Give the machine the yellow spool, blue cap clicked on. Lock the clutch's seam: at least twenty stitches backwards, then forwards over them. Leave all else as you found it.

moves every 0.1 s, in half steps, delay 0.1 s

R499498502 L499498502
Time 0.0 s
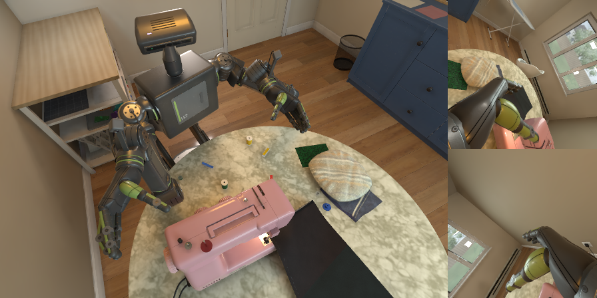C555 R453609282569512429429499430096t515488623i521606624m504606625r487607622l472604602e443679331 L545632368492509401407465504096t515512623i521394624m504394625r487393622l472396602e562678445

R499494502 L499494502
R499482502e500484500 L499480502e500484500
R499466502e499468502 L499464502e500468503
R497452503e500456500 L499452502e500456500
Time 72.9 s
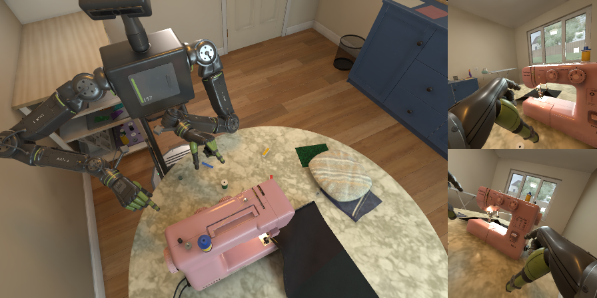C555 R429684326562577482550444434072t515488623i516606624m507544574r490540566l478539560e313647365 L479668353532564430417554513072t515512623i515394624m506456574r490460566l479461560e495696425

hold
hold
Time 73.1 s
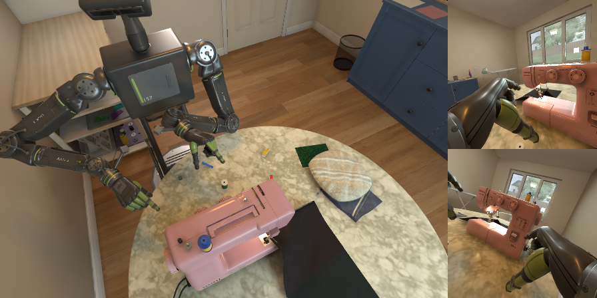C555 R429684326562577482550444434072t515488623i516606624m507544574r490540566l478539560e313647365 L479668353532564430417554513072t515512623i515394624m506456574r490460566l479461560e495696425

hold
hold
hold
hold
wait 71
done
